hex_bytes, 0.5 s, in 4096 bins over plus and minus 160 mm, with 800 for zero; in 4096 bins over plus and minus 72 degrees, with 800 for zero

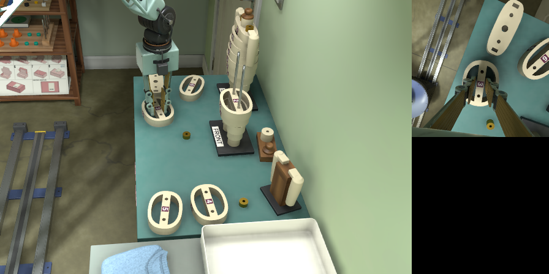R -103 975 1244, 0 100 0, 92 0 38, 31. Base. Camera 1010, 4 66 75, 100 -7 0

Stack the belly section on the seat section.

8018017FE800800800F17800800800
